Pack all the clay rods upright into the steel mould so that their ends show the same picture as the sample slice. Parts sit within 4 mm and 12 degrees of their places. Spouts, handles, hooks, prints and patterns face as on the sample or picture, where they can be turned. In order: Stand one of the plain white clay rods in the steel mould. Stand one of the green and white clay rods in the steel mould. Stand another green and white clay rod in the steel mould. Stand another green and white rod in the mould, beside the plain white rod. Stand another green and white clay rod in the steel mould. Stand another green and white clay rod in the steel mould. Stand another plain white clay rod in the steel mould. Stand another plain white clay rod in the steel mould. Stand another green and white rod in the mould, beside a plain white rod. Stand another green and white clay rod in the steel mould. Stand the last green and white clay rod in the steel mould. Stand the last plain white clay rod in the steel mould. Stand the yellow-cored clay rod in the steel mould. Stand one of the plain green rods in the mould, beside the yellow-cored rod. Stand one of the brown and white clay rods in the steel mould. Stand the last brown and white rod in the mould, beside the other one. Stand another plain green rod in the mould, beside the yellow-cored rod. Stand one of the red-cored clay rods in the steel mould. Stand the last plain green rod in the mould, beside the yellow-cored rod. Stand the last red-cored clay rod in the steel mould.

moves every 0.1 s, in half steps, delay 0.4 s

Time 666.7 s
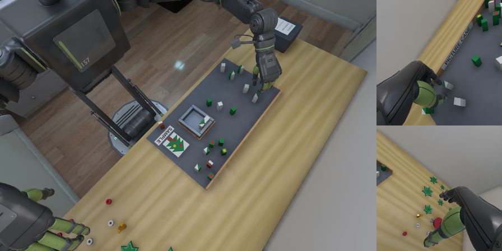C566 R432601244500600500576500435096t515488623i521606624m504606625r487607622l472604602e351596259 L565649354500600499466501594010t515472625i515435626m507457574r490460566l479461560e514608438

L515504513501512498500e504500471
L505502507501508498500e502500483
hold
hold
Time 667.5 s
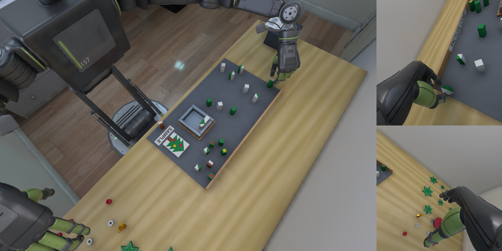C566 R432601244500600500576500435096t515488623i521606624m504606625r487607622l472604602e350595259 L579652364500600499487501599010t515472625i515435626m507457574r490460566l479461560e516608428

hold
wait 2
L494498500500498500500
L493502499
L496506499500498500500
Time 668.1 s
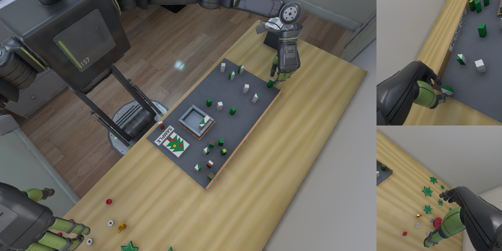C566 R432601244500600500576500435096t515488623i521606624m504606625r487607622l472604602e350595259 L579652363501600500487501599010t515472625i515435626m507457574r490460566l479461560e516608428

L497510500
L497510500
L497506500
hold
hold
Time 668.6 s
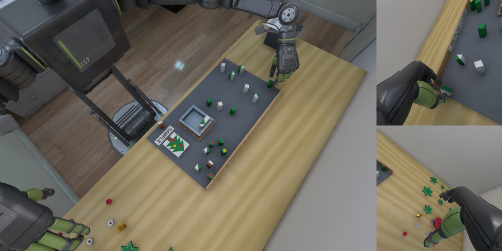C566 R432601244500600500576500435096t515488623i521606624m504606625r487607622l472604602e350595259 L579654363500600500486500599010t515472625i515435626m507457574r490460566l479461560e516608429

L499498502
hold
Lt500493500i501507500
L497500500
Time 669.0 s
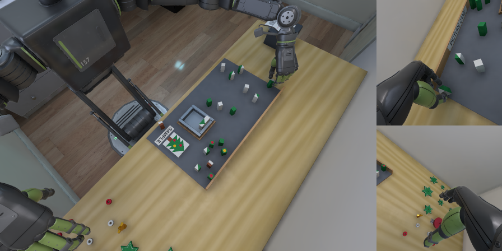C566 R432601244500600500576500435096t515488623i521606624m504606625r487607622l472604602e350595259 L579655363500600500486500599010t515472625i515435626m507457574r490460566l479461560e516609429

L499504502t500493499i501507499
Lt500496499
Lt501494498i501506498m500499498r500500498l500500498
L499498502m500500497r500500497
L499494502m500500497r500500497l500500497
L499486502500504500500m500500497r500500497
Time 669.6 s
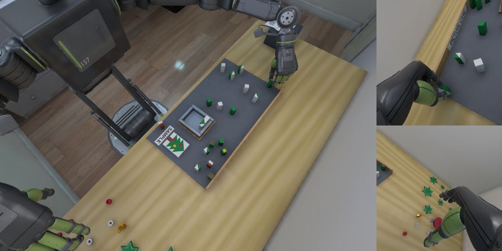C566 R432601244500600500576500435096t515488623i521606624m504606625r487607622l472604602e350595259 L579655363500600499486501599004t515467625i516440626m507457573r490460566l479461559e515609428

L496478499498508499500
L485466493498514499500m500500498r500499498l500499498
L469460487500522500500
L446458474500526500500
L427462463500526500500
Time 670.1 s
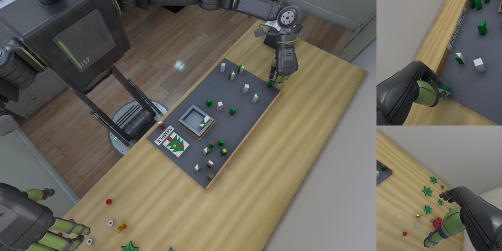C566 R432601244500600500576500435096t515488623i521606624m504606625r487607622l472604602e350595259 L579653363501600499489501599004t515467625i516440626m507456570r490460562l479461557e516608428

L410466454500524500500
L400472450499524502500e499496513
L396478446499526502500e500496503
L394482445499526502500e502498491
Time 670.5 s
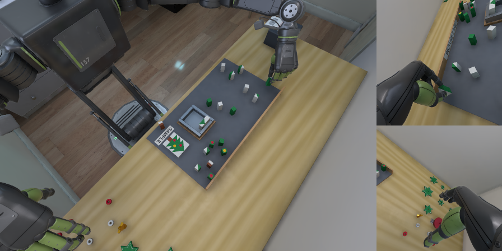C566 R432601244500600500576500435096t515488623i521606624m504606625r487607622l472604602e350595259 L571646358501600499504501600004t515467625i516440626m507456569r490459561l478460555e516607429

L394486445502526501500
L394488445500526500500
L394490445499526502500
L396494446499524502500
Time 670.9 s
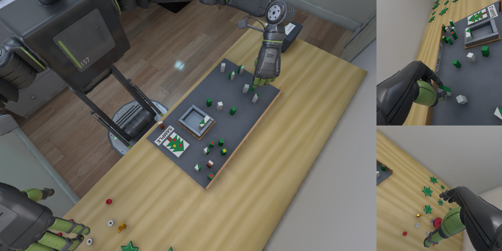C566 R432601244500600500576500435096t515488623i521606624m504606625r487607622l472604602e350595259 L549641347501600499523501597004t515467625i516440626m507456569r490459561l478460555e516606431

L403498450499524502500e502502462
L415502458500526500500
L431504466500526500500
L447506475499524502500
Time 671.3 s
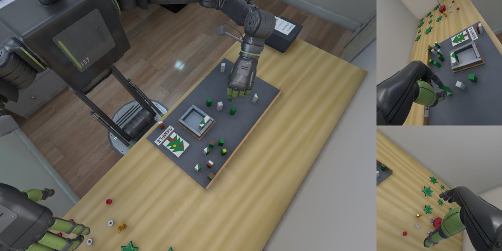C566 R432601244500600500576500435096t515488623i521606624m504606625r487607622l472604602e350595259 L526639335501600499541501591004t515467625i516440626m507456569r490459561l478460555e516607425

L468508485499520502500
L486508495499514502500
L494504500
L499500502500502500500
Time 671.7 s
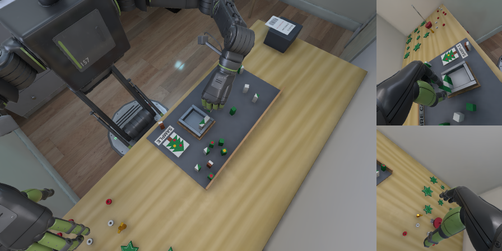C566 R432601244500600500576500435096t515488623i521606624m504606625r487607622l472604602e350595259 L509640326501600499558500582004t515467625i516440626m507456569r490459561l478460555e516608416

hold
hold
hold
hold
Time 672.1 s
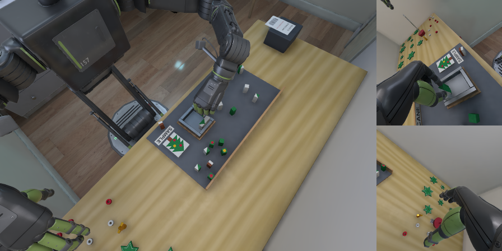C566 R432601244500600500576500435096t515488623i521606624m504606625r487607622l472604602e350595259 L506642324500600499564501577004t515467625i516440626m507456569r490459561l478460555e516609414

L502498504
hold
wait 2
L497506503500498500500
L497516503
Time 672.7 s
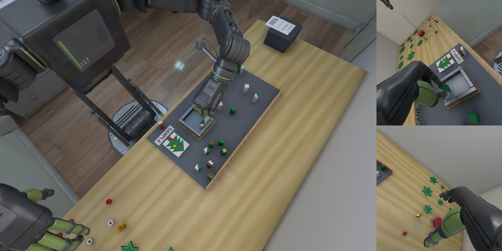C566 R432601244500600500576500435096t515488623i521606624m504606625r487607622l472604602e350595259 L506642324500600499565501576004t515467625i516440626m507456569r490459561l478460555e516609414

L500524503498498499500
L503528503
L503530503
L503530503
L503526503
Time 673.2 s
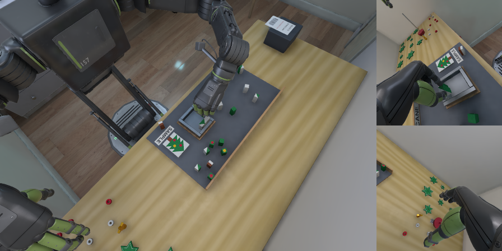C566 R432601244500600500576500435096t515488623i521606624m504606625r487607622l472604602e350595259 L506644324500600499564501577004t515467625i516440626m507456569r490459561l478460555e515611415

L502518501
hold
hold
hold
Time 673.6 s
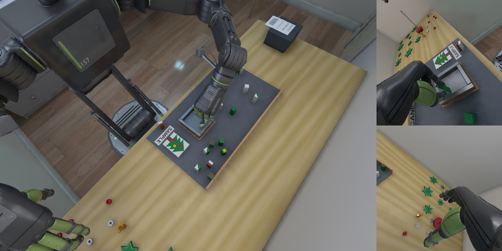C566 R432601244500600500576500435096t515488623i521606624m504606625r487607622l472604602e350595259 L507651324500600498563501577004t515467625i516440626m507456569r490459561l478460555e515614416

L500502503t500497499i500503499
L500504503t501500500i500501500
Lt500502500i500498500
Lt500504500i500496500
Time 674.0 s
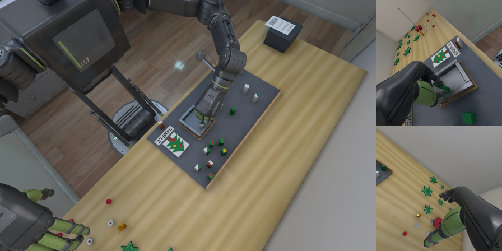C566 R432601244500600500576500435096t515488623i521606624m504606625r487607622l472604602e350595259 L507653324500600498563501577004t515467625i516440626m507456569r490459561l478460555e515615415

L499496502t500505500i500495500
L499494502t500503500m500500501r500500501l500500501
L499488502500504500500t500501500m500500502r500500502l500500502
L500480506500508500500i499500500m500501503l501501503e502486494
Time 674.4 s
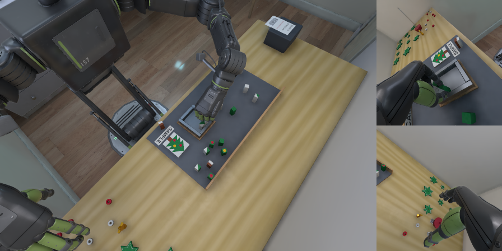C566 R432601244500600500576500435096t515488623i521606624m504606625r487607622l472604602e350595259 L507653324500600498563501577008t515470625i516437626m507456569r490459561l478460555e515615416

L508474518500514500500t500499500m500501503r500500502l501501503
L519474536500518500500i500501499m499500502r500500502
L535480557500520500500m499500502r500500502
L548488576500522500500m500499502l500500501
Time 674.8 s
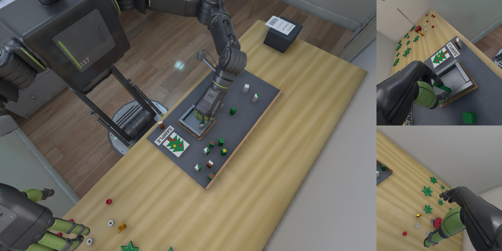C566 R432601244500600500576500435096t515488623i521606624m504606625r487607622l472604602e350595259 L507651325500600498567501574011t515472625i515434626m507457571r490459563l479460557e515614415

L559496594500522500500r500501501
L564500603500520500500r500501501e499494552
L567504609502520501500e498488551
L565506605503522500500
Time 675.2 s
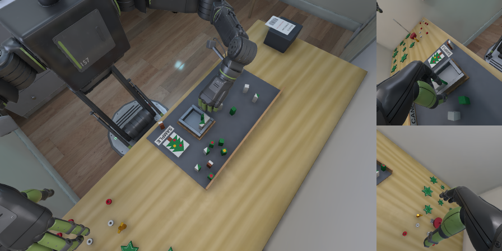C566 R432601244500600501576500435096t515488623i521606624m504606625r487607622l472604602e350595259 L514647335500600498576501565010t515471625i516435625m506457573r490459565l479461559e515612420

L559508594501522498500
L551510582500522500500
L540510567500522500500
L529508549501520498500
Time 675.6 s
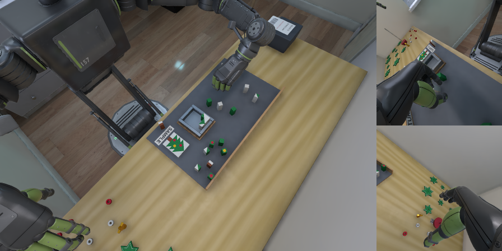C566 R432601244500600500576500435096t515488623i521606624m504606625r487607622l472604602e350595259 L529648358500600498585501552010t515471625i516435625m507456574r490460566l479461559e515610432

L518508531501516498500
L508506518501514498500
L503502508
hold
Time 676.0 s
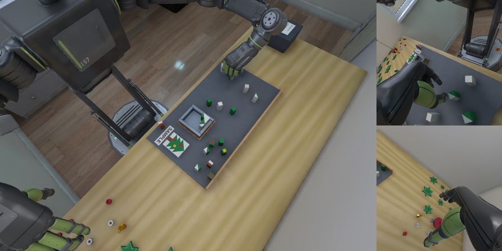C566 R432601244500600500576500435096t515488623i521606624m504606625r487607622l472604602e350595259 L538651373500600498593501538010t515471625i516435625m507456574r490460566l479461559e514610435

hold
hold
hold
hold
